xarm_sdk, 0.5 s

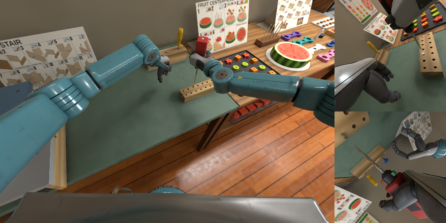R 694 -145 1019, 95 -31 -5, 31 95 -3, 0, tips 18 23 126, 20 41 105, 5 34 94. L 639 29 921, 0 0 -100, -94 34 0, 40, tips 15 -19 124, 21 -74 125, 4 -75 125. Base. Camera 132 1 1372, 56 1 -83, 2 -100 0
right.set_servo_cartesian([694.2, -144.9, 1018.8, -151.9, 86.7, -170.1])
right.set_gripper_position(0)
right.move_thumb(18.2, 22.8, 125.9)
right.move_index(20.3, 40.5, 104.8)
right.move_middle(5.0, 34.1, 93.6)
left.set_servo_cartesian([639.1, 29.1, 921.3, -179.9, 0.0, -110.0])
left.set_gripper_position(358)
left.move_thumb(14.8, -19.0, 124.3)
left.move_index(21.2, -74.2, 125.2)
left.move_middle(4.0, -74.5, 125.1)
base.move(0.0, 0.0, 0.0)

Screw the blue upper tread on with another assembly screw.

right.set_servo_cartesian([693.1, -144.5, 1010.7, -157.5, 86.4, -175.7])
right.move_thumb(17.9, 29.6, 125.5)
right.move_index(19.3, 31.1, 97.7)
right.move_middle(5.2, 26.7, 76.9)
left.set_servo_cartesian([638.4, 28.6, 915.5, -180.0, 0.0, -109.4])
left.move_thumb(14.9, -18.9, 124.3)
base.move(0.0, 0.2, 0.0)
